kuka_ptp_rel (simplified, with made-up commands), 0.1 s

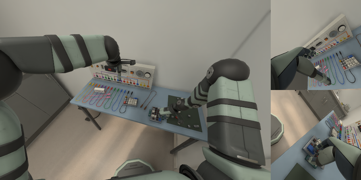R joints 124 18 -17 114 -34 -6 -85, 411 -255 51, -5 -12 -99, 42 90 -13, 15, tips 12 20 105, 12 59 106, 6 36 62, -8 34 55. L joints 147 -1 43 84 44 -24 -3, 571 26 360, 0 0 -100, -100 0 0, 81, tips 13 10 103, 18 -89 104, 3 -89 105, -11 -90 102. Torso joints 771. Base. Camera 134 -12 684, 67 -9 -73, -13 -99 0

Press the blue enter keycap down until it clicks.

R: PTP_REL {A1 -0.68, A2 0.18, A3 0.16, A4 -0.43, A5 -0.04, A6 0.19, A7 -0.14}
R: GRIP(14.9)
L: PTP_REL {A1 -0.04, A2 -0.05, A3 -0.01, A4 -0.08, A5 0.00, A6 -0.03, A7 -0.02}
